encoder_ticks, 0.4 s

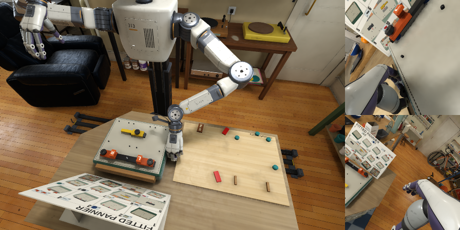R joints 113 69 -67 128 -88 100 -122, 408 -265 450, 0 0 -100, 100 0 0, 96, tips 15 -12 123, 21 106 124, 4 106 125, -13 107 122, -28 104 102. L joints 66 51 -98 106 27 -64 69, 540 250 18, -2 21 -98, -100 5 3, 21, tips 15 -29 124, 24 -65 126, 6 -65 125, -10 -40 65, -21 -39 59. Torso joints 787. Base. Camera 889 315 772, -61 -13 -78, -21 98 -1
3336,2838,1280,3508,1049,3191,662,96,15,-12,123,21,106,124,4,106,125,-13,107,122,-28,104,102,2801,2632,937,3259,2359,1315,2839,21,15,-29,124,24,-65,126,6,-65,125,-10,-40,65,-21,-39,59,787,0,0,2048

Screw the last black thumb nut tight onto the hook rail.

3336,2838,1280,3507,1049,3191,661,96,15,-12,123,21,106,124,4,106,125,-13,107,122,-28,104,102,2841,2658,962,3308,2415,1275,2798,4,16,-42,121,23,-56,124,6,-59,123,-10,-40,60,-20,-39,55,787,0,0,2048
